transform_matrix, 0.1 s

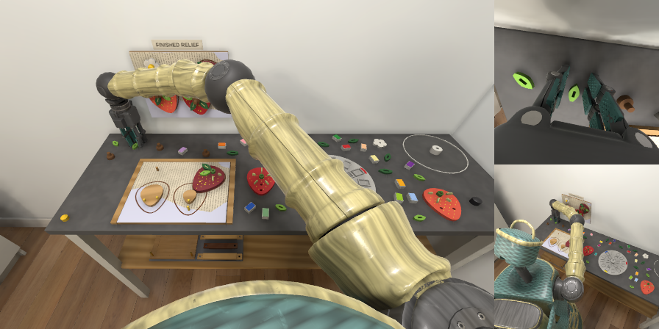R 948 119 19, -1 -1 -100, -53 -85 1, 35. Base. Head -22 46. Camera 125 -30 610, 64 -26 -72, -37 -93 0
matrix: 0.850 -0.527 -0.006 0.948 -0.527 -0.850 -0.007 0.119 -0.002 0.009 -1.000 0.019; gripper: 0.035
base: 0.000 0.000 0.000
head: -0.383 0.802

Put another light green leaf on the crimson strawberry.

matrix: 0.848 -0.530 -0.002 0.948 -0.530 -0.848 -0.009 0.119 0.002 0.009 -1.000 0.019
head: -0.381 0.802
